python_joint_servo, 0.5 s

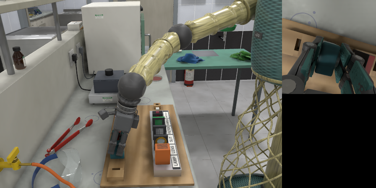R joints 76 -15 90 47 63 79 71, 860 349 72, 27 -4 -96, -10 -100 1, 33. Torso joints 845. Camera 834 1053 580, -8 -91 -41, -99 10 -3
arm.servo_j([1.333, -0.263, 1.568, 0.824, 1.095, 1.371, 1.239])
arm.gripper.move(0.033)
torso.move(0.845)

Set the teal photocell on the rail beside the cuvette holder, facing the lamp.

arm.servo_j([1.391, -0.199, 1.594, 0.973, 1.130, 1.424, 1.233])
arm.gripper.move(0.024)
